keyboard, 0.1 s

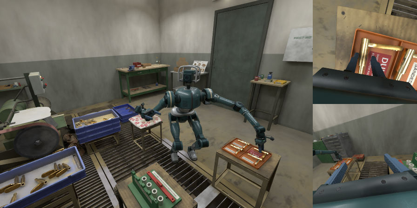R -28 564 1153, 79 7 -60, -60 -3 -80, 110. L 947 940 1114, 14 97 -20, -82 0 -57, 37. Base. Camera 1437, -1 36 93, 100 4 0

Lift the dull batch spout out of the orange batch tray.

L> d1 f1 w1 x1
